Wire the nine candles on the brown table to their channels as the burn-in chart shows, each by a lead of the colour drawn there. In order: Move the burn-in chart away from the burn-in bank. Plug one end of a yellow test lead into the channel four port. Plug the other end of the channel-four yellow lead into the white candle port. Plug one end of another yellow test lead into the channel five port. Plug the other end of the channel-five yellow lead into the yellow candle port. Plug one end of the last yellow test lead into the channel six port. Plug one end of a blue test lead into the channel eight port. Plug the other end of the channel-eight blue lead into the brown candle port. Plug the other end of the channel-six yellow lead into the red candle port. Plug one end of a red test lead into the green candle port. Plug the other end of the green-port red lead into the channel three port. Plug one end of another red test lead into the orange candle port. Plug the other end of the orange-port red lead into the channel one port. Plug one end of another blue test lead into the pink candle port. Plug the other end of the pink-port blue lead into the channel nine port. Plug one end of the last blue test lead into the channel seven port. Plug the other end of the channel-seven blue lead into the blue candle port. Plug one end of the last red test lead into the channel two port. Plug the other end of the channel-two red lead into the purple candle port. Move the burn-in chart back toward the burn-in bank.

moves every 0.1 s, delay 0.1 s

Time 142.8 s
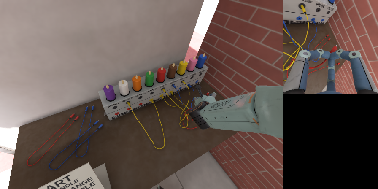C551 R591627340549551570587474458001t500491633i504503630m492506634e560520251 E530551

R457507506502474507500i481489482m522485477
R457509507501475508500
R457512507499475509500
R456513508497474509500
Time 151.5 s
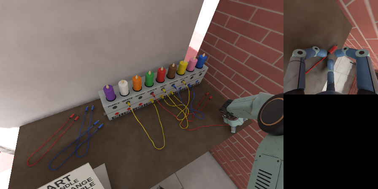C551 R654675326560580504547469417023t500481632i517510632m483510633e590557275 E530551

R503504501
R502504500t500499501
Rt500498501
hold
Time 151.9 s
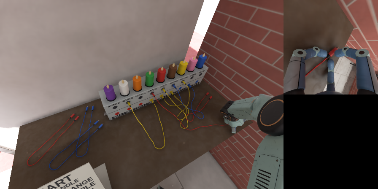C551 R655676326560580505548470417022t500481632i517510632m483510632e591559275 E530551

Rt500504501i496498500m504497500
hold
Ri496498500
Rt500504500i496498500m504497500
Rt500504500i496498500
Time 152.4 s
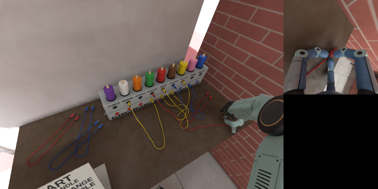C551 R656676326560580505548470417014t500485632i513508632m487508632e591559275 E530551

Rt500504500i496498500m504497500
Rt500504500i496498500m504497500
Rt500502498i496497497m504497497
R501502500m504497496
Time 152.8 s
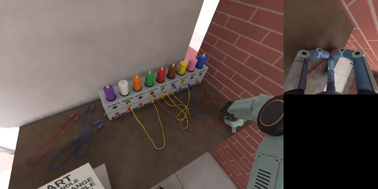C551 R656677326560580505547470417008t500489633i510506633m490507633e591559275 E530551

R501499500
R501496500
R500491500t500503498i498500500
R500487500t500504498i498499500m505496497
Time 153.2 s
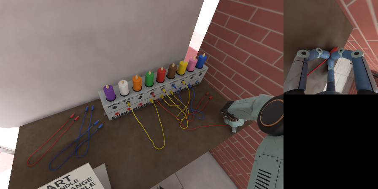C551 R656676326560580505547470417005t500488632i508504630m491506632e591559275 E530551

R500485500t500505497i498499499m505496496
R500484500t500505497i497498498m506495495
R500482500t500506497i496498498m507494495
R499484500t500506496i495497498m508494494
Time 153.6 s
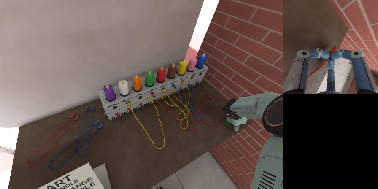C551 R656670326560580505547470417004t500489632i508504631m491506632e590554273 E530551

R500491500t500506496i494497496m508494494
Rt500507496i493496496m509494493
R500500500t500508495i493496495m510493492
Ri493496495m511493492
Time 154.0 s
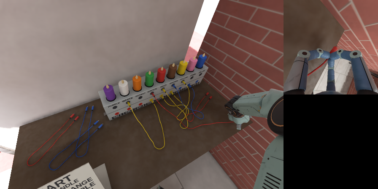C551 R656665326560580505547470417001t500490632i505503630m492506632e589551271 E530551

Rt500509494i492495494m512492490
hold
Rt500510493i490495493m513491489
R500494500501500500500t500511492i490494492m514491488
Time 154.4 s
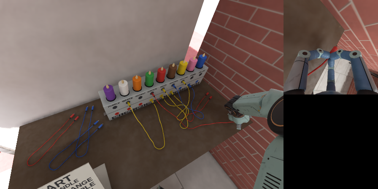C551 R656665326560580505547470417001t500490632i505503630m492506633e589551271 E530551

R500482500502500499500
R498467500503499498500t500512491i489493490m515490486
R495456499504499497500
R490448500505497496500
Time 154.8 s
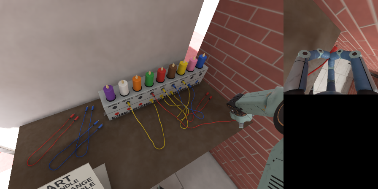C551 R655660326561579507547471417001t500490632i505503630m492506633e587546268 E530551

R483443501505495495500
R474444501504492494500t500513490i487492489m517489485
R466448501502488493500t500514489i486492488m518488483
R457457502501484492500t500515489i485491487m519488482
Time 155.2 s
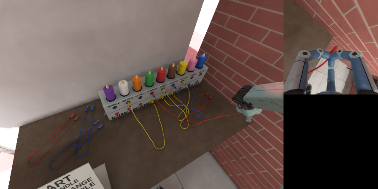C551 R648634327566573518552474419001t500490633i505503630m492506633e578530257 E530551

R449466503501481492500t500516488i484491486m520487481
R443476503500479492500i484491485m520487480
R440484503499478492500t500517487i483490484m521486479
R439492504499476493500
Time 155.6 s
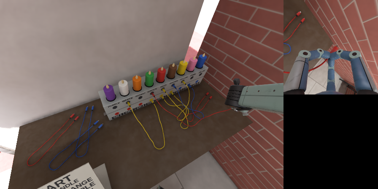C551 R627618328566564538569467435001t500491633i505503630m492506633e567518244 E530551

R438498505499475494500t500517486i482489483m522486478
R437503505499475495500
R438506505499475497500
R439509505499475498500
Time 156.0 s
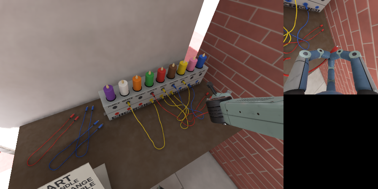C551 R599616330555559559583459463000t500491633i504503630m492506634e560513237 E530551

R439513505499475498500
R439515506499475499500
R440517507498476500500
R441519507498476500500
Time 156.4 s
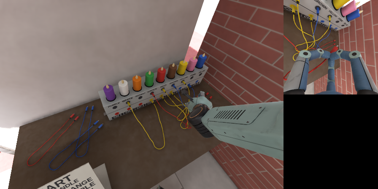C551 R572620333532558575589455496000t500491633i504503630m492506634e556513237 E530551

R441522507498476501500
R443525508498477501500
R444527509497478502500
R445530509497479502500
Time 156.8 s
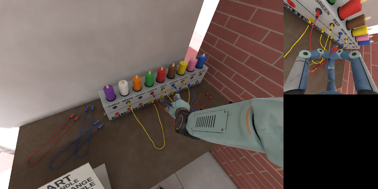C551 R546629336506561579585456528000t500491633i504503630m492506634e553516244 E530551

R447533510497481502500
R450538512496482502500
R455542514496484501500t500518485m522485477
R462544515496487501500
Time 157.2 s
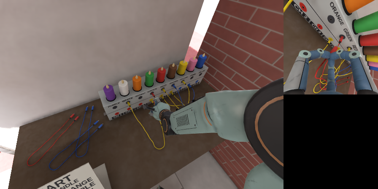C551 R523643340482564574575460553000t500491633i504503630m492506634e547525258 E530551

R471543515496491501500
R481538513497495501500
R490529510
R495518506499499500500
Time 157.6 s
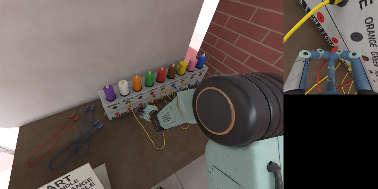C551 R509661345472568568567464565000t500491633i504503630m492506634e541538272 E530551

R499509502t500517486i483490484m521486479
R500502501t500513490i487492489m517488484
hold
hold
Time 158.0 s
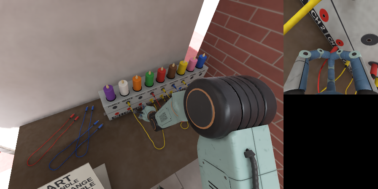C551 R508666347471569567566464566000t500491633i504503630m492506634e540542275 E530551

R499500503499500499500
R498500506498501498500
R497500507
R497500506
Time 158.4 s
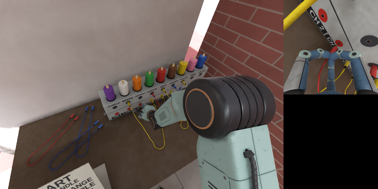C551 R508666348473570566566464566000t500491634i504503630m492506634e539542275 E530551

R497500505
R497499505
R497499506
R496500508t500515488i485491487m519487482
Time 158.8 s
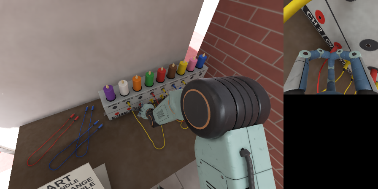C551 R506666350473571565566464566000t500491634i504503630m492506634e538543276 E530551

R496500509t500517486i483490484m521487479
R496499510t500518485i482489482m523486476
R496499510
hold
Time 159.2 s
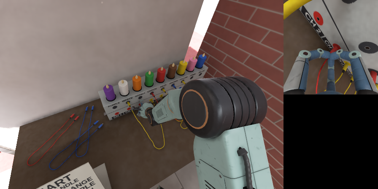C551 R505666352473571565566464566000t500491633i504503630m492506634e538544276 E530551

R499500504
R500500501
R501500499
R502500498
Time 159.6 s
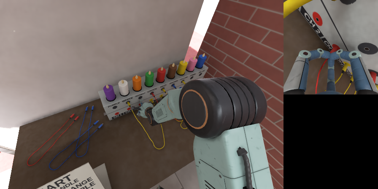C551 R505666352473571565566464566000t500491633i504503630m492506634e538544276 E530551

Rt500517486i483490484m521486479
Ri483489483m522486477
R501500498t500518485i482489482m523485476
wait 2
R501500499t500512489i488493488m516489483
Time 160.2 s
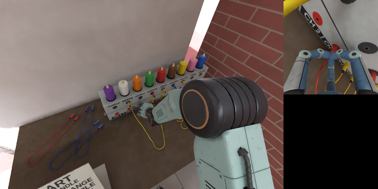C551 R506666352473570566566464566000t500491634i504503631m492506634e538543276 E530551

Rt500499496i502501497m502497493
R502500496t500490499i512506502m492503498
R504499492t500489500i513508503m490504499
R505494489t500491501i510506503m490505501
